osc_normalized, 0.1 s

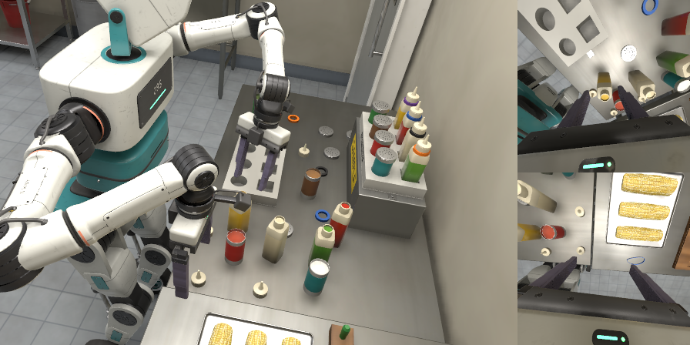R 360 -345 1058, 0 0 -100, 0 -100 0, 128. L 405 -16 1019, -8 -18 -98, 93 -37 -1, 68. Base. Camera 526 -849 1780, -9 75 -66, 97 21 11

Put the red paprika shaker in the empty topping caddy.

[0.000, 0.000, 0.000, 0.000, 0.000, 0.000, -1.00, 0.002, -0.171, -0.026, -0.016, 0.005, 0.028, -0.06, 0.000, 0.000, 0.000]
